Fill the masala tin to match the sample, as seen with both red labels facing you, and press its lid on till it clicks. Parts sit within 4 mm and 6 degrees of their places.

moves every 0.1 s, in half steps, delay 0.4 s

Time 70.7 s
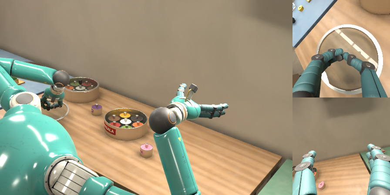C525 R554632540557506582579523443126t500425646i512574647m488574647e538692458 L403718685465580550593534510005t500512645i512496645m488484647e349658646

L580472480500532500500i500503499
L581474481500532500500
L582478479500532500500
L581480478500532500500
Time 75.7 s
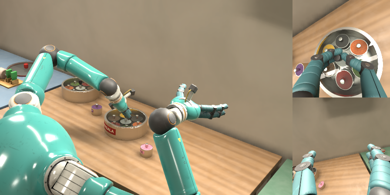C525 R553632540557506582579523443126t500425646i512574647m488574647e538692458 L494713661533578553547535419002t500507642i512495645m488481647e410651665

L493498503t500498499i500502499m500512497
L495494504t500497499m500510497
L496490502t500497499i500499500m500508497
L497488501t500497499m500507498
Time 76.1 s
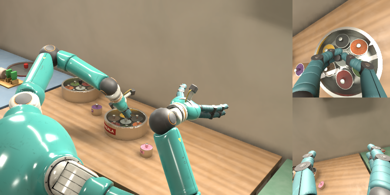C525 R554632540557506582579523443126t500425646i512574647m488574647e538692458 L494713661532579552546535418003t500509643i512496645m488482648e409650665

L497490501i500498501m500506498
L497492501
Lm500505499
Lm500504499
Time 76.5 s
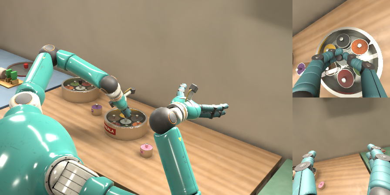C525 R554632540557507582579523443126t500425646i512574647m488574647e538692458 L493712661532580551546534418005t500511645i512496645m488483648e409650664

hold
Lt500496499m500503499
Lt500499500m500501500
L500494500t500501500m500499500
L498492499t500502500i500498500m500498500
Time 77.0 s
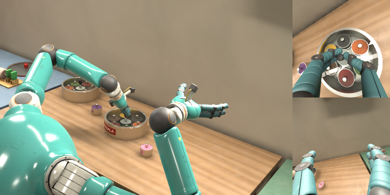C525 R554632540557506582579523443126t500425646i512574647m488574647e538692458 L493711661532579552546535418007t500513645i512495645m488484648e409650664

L496488500t500503499i500496500m500496499
L484470502t500504499i500495500m500495499
L472448503t500511500i500483501m500489500
L455436504t500516500i500478501m500487500
L441434507t500513500m500491499
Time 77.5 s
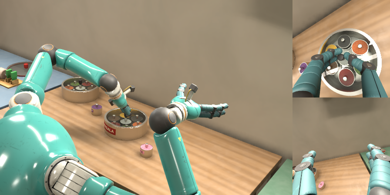C525 R554632540557506582579523443126t500425646i512574647m488574647e538692458 L493709661532579552546535418010t500515646i512494646m488483648e408649664

L431440508t500507500
L428448508i500495500
L428460508
L435472508
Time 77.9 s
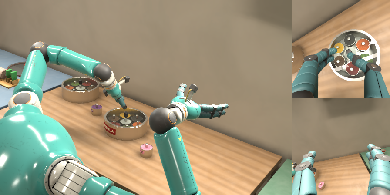C525 R554632540557506582579523443126t500425646i512574647m488574647e538692458 L485697662532579552546534418036t500528646i512477646m488472647e400647664

L456486505
L479496503
hold
hold
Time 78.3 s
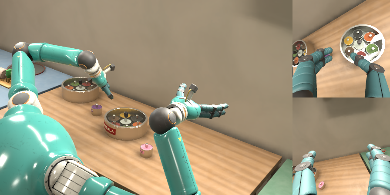C525 R554632540557506582579523443126t500425646i512574647m488574647e538692458 L468686664532579552546534418045t500532646i512470647m488469646e379649661

hold
hold
hold
hold
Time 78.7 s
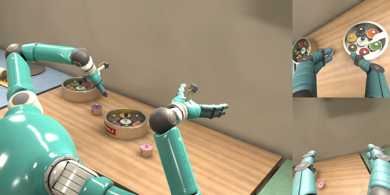C525 R554632540557506582579523443126t500425646i512574647m488574647e538692458 L465686665532579552546535418045t500532646i512470647m488469646e376649660

hold
hold
hold
hold
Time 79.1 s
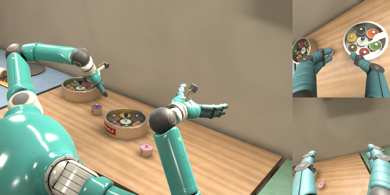C525 R554632540557506582579523443126t500425646i512574647m488574647e538692458 L465686665532580552546535418045t500532646i512470647m488469646e376649660

hold
hold
hold
hold
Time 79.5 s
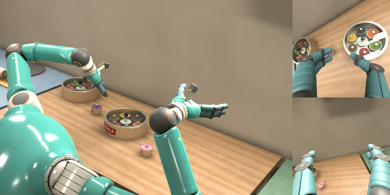C525 R554632540557506582579523443126t500425646i512574647m488574647e538692458 L465686665532580552546535418045t500532646i512470647m488469646e377649660

done
